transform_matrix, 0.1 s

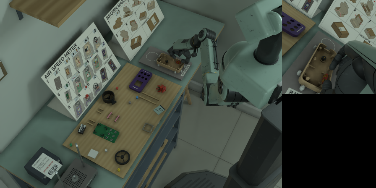R 625 -272 822, 0 5 -100, 95 32 1, 17, tips 22 31 128, 23 81 130, 8 53 89, -13 48 80. Base. Camera -284 667 2288, 47 -35 -81, -61 -79 -1
matrix: -0.317 0.948 -0.004 0.625 0.947 0.317 0.046 -0.272 0.045 0.011 -0.999 0.822; gripper: 0.017; thumb: 0.022 0.031 0.128; index: 0.023 0.081 0.130; middle: 0.008 0.053 0.089; ring: -0.013 0.048 0.080
base: 0.000 0.000 0.000

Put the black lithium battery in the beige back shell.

matrix: -0.317 0.948 -0.005 0.627 0.947 0.317 0.047 -0.275 0.046 0.010 -0.999 0.827; index: 0.023 0.081 0.131; ring: -0.014 0.048 0.080
